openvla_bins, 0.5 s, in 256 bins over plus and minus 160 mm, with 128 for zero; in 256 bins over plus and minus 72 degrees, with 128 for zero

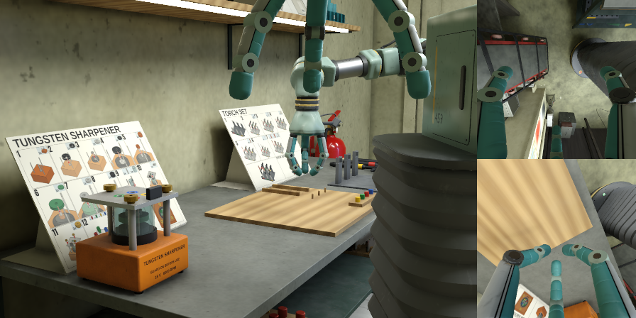R 170 27 1395, 0 99 15, -5 15 -99, 23, tips 0 -19 147, 17 10 146, -17 9 147. L 74 -68 486, 1 99 16, 2 -16 99, 142, tips 0 82 147, 71 -41 147, -71 -41 147. Base. Camera 397, 0 -99 -16

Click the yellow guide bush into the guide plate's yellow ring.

195 132 197 128 111 125 41 128 128 128 128 128 128 128 128 128 128 128 128 128 128 128 255 128 128 128 128 128 128 128 128 128 128 128 128
